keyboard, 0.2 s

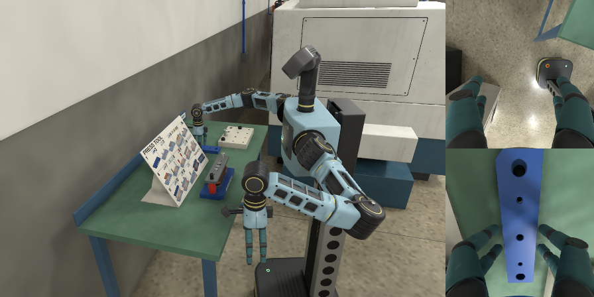R -159 846 1632, 1 100 0, 28 0 96, 61, tips 19 -40 131, 19 37 131, -19 38 131, -19 -38 131. L 72 657 657, 0 100 0, -1 0 100, 112, tips 19 66 131, 19 -66 131, -19 -66 131, -19 66 131. Base. Camera 1738, -1 47 88, 100 3 0

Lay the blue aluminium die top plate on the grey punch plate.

R> a1 f6 x2 thumb 0 1 0 index 0 2 0 middle 0 2 0 ring 0 -2 0
